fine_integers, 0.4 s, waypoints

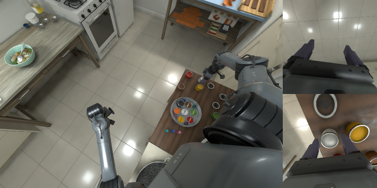R 143 -766 44, 0 0 -100, -21 98 0, 70. L 462 34 124, 0 0 -100, 0 100 0, 94. Base. Camera 199 -40 915, 25 -26 -93, -72 -69 0
14250,-76555,4414,-3344,31204,68,7009,46186,3386,12415,-1,31416,19,9400,0,0,0

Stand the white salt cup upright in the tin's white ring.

14243,-76624,3693,-3348,31228,14,4709,46193,3316,12425,0,31417,0,9400,6,-8,2
